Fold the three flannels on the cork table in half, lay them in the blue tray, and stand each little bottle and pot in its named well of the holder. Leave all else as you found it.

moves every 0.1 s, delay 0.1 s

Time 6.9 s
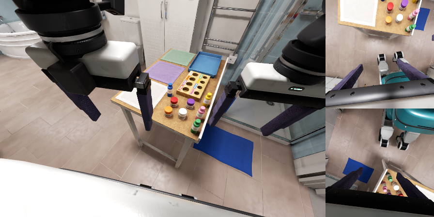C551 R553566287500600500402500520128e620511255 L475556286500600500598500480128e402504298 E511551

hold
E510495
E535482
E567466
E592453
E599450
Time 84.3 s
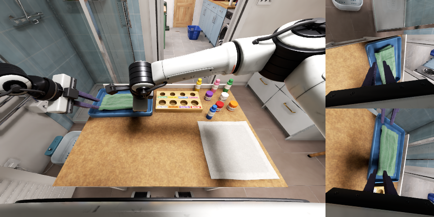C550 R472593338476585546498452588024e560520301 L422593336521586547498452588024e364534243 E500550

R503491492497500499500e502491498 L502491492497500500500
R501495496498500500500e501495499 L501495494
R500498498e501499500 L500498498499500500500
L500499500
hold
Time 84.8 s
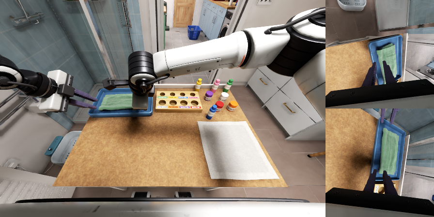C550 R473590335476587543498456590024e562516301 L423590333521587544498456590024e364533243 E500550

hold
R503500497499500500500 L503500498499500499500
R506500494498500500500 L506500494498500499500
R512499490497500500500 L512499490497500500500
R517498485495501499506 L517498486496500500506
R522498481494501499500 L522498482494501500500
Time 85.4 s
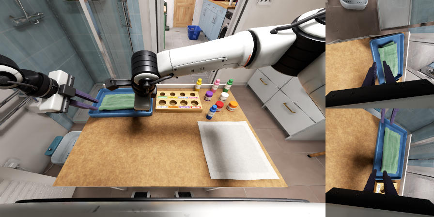C550 R476590332476588540498458591024e566516300 L426590331522589541497458591024e365533244 E500550

R524499480494500500500 L525499480493501500500
R525499480493500500500 L527499480493500500500
R526499480493500499507 L526499481494500500507e506495515
R526499481494500499500 L526499482494500499500e506494516
R525500482494500500500 L527499482494501499500
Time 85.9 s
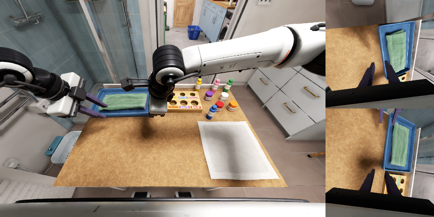C550 R487589322477592531498468595037e579515298 L438589321522592532498468595037e367531251 E500550

R526500483494501500500 L527500483494501500500
R526500484494501499506 L527500484495500500506
R526500485495500499500 L527500486495500500500
R526500486496500500500e526498487 L527499487495501499500
R527500487496500500500e525499486 L528499489496501499500
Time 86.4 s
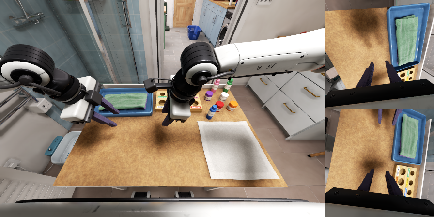C550 R503588311478595520499479598043e593516293 L454589311522595521498479598043e372530263 E500550

R527500488496500499504 L528500489497500500504
R527501490496501499500 L528501490497500500500
R528501491496501500500 L528501491497501500500
R528501491496500500500 L529501492496501499500e522496523
R529502491496500500500 L530501492496501499500e523493522
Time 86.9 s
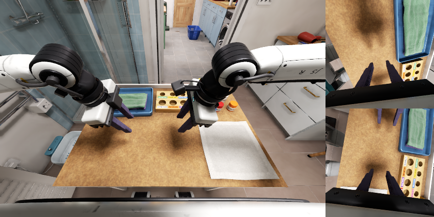C550 R519589305478597514500486599047e608517284 L470589305522596514499486599047e382528276 E500550

R530502492497501499500 L530502493497501500500e524495522
R530502492497501499505 L531502494497500500505e526499522
R530503493497500500500 L531502494497500500500
R530503494497500500500 L531503494497501500500
R531503493497501499500 L531503495498501499500
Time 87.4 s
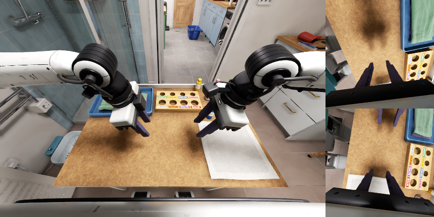C550 R535589301477597508501492600051e622521271 L487589301523597507500493600047e397526289 E500550

R530504494497501499500 L531503495498500499500
R530504495497500500500 L531504495498500500500
R531504496497500500508 L531504496498501500508
R531505496 L531504497498501499500
R530505496498501499500 L531504497498500499500
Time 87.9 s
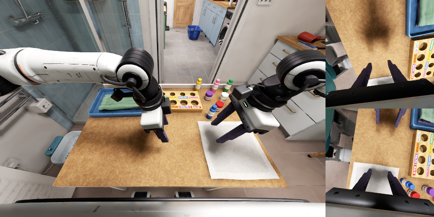C550 R552592298477597503501497600060e631526256 L504592298522597502502497600060e414527298 E500550

R530505496 L531505498
R530505497499500500500 L530505498499500500500
R529505498499500500500 L530505497
R529505498 L530505498
R530506498 L530506499
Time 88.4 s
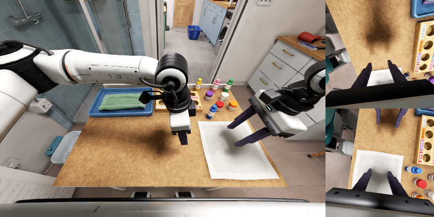C550 R569594296477597501502500600060e636530241 L522594297522597500502500600060e432528302 E500550

R531507499 L531507499
R533509499 L534508499
R534510499 L536510500
R533512500 L534512500
R530514501 L530514500
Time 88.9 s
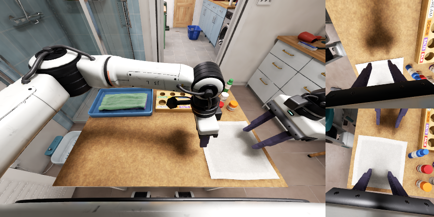C550 R585598295478597501502500600060e638533228 L538598296522597500502500600060e450531302 E500550

R522516500 L523516500
R515518500 L515518500
R507520500 L507520501
R502521500 L502521501
R500516500 L501515500
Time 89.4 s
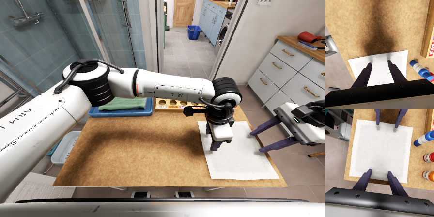C550 R598608295478597500502500600060e638534224 L551608296522597500502500600060e461536299 E500550

R500509500 L500509499
R500504500 L500504500
hold
hold
hold
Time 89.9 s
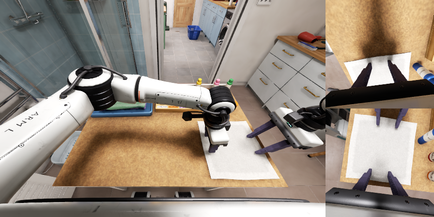C550 R598613295478598501502500600060e638534225 L551613296523597500502500600060e461539299 E500550

R500500500
R500502500 L500501500
R500504500 L500502500
R500504500 L500502500
R500503500 L500502500
R500503500
L500502500
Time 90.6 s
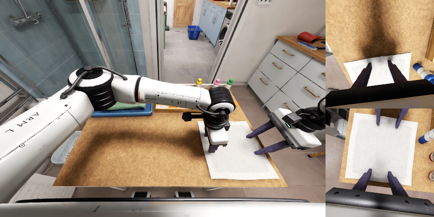C550 R598614295478598501502500600060e638534225 L551614296523597500502500600060e461539299 E500550

hold
L500502500
hold
L500502500
hold
hold
hold
L500502500
L500503500
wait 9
R500503500499500500490 L500503500499500500490
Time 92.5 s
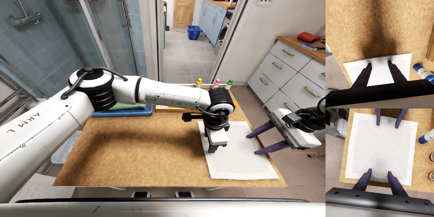C550 R598614295478598501502500600060e638534225 L551614297523597500502500600060e461540299 E500550

R500503500499500500490 L500503500499500500490
R500503500500500500490 L500503500500500500490
hold
hold
hold
R500503500499500501493 L500503500500500500494
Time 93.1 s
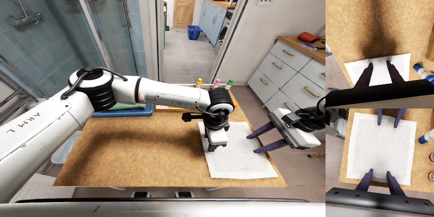C550 R598615295479598501502500600051e638534226 L552614297523597500502500600050e461540299 E500550

hold
R500504499
hold
R500504499500500500492 L500504500499500500490
L500504500499500500490
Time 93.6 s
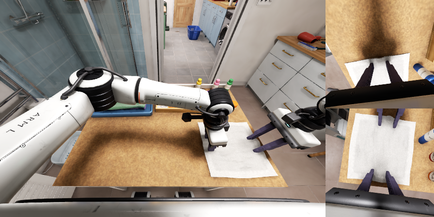C550 R598615295478598500502500600044e638534226 L552614297523597500502500600045e461540299 E500550

hold
hold
R500503499499500500492 L499503500500500501493
R500504499
hold
hold
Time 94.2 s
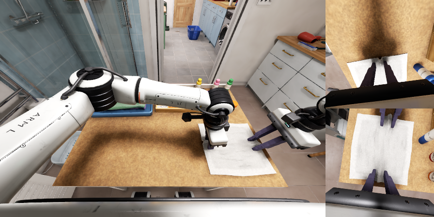C550 R598615295478598500502500600030e638534226 L552614296523597500502500600029e461540299 E500550

R501504499500500500491 L500504500500500500492
hold
hold
hold
R500504499499500500492 L499503500499500501492
L499504500
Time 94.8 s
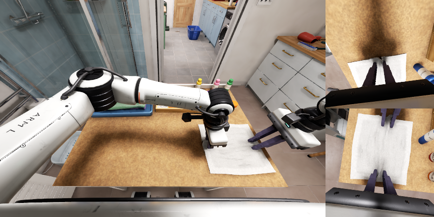C550 R598615295478598501502500600022e638534226 L552614296524597500502500600022e461540299 E500550

L500504500500500500500
hold
R501504500500500501494 L499504500500500500493
hold
R501504499499501500500
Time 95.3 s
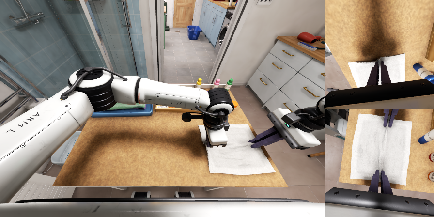C550 R598614295478598501502500600008e638534226 L552614297524597500502500600008e461540299 E500550

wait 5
R501503499
hold
R501504500500500500500
hold
hold
R501503499
hold
R501504500499500500495
hold
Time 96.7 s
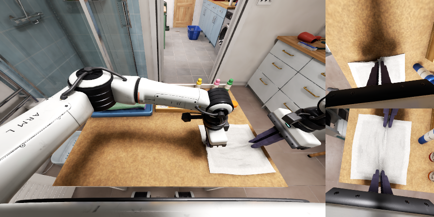C550 R598614295478597501502500600008e638534225 L552614297524597500502500600008e461540299 E500550

hold
hold
hold
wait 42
R501501499 L500501499
R500498499 L500497499
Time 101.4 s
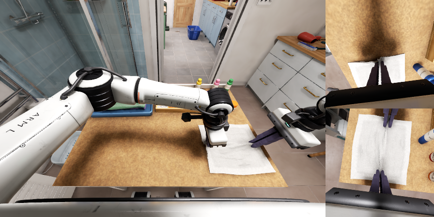C550 R598614295478597500502501600004e638534226 L552614297524597500502500600008e461540299 E500550

R500491500 L500490499499501501500
R500483500 L500483499
R500477500 L500478499500500501495
R500475500500500500500 L500476499
R499476500 L501475500500500501500
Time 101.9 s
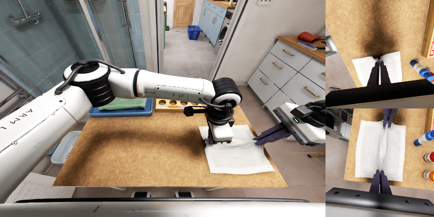C550 R598606295478598500502500600004e638534224 L551606296522597499502500600006e461536299 E500550

R499476500 L500476500
R499476500500500500500 L500476500
R499476501 L500477500
R497477501500500500500 L498477501
R495478501 L496477501
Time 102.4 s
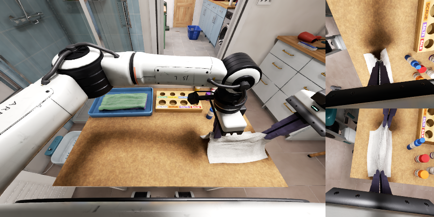C550 R597592295478597501503500600004e638533224 L551592296522598499502500600004e462529299 E500550

R492478501501500500500 L492478502
R489478501 L490478502501501500500
R487478502501500500500 L487478502
R486479502 L486478502502500500500
R486481502501499500500 L486481502
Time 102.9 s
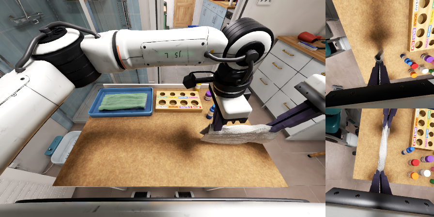C550 R592580296478598503503498600004e638532228 L546580297522598500503499600004e457522299 E500550

R487484502 L488484502
R491489501501500500500 L491489502
R495494501 L494494501501500501500
R498497500
hold
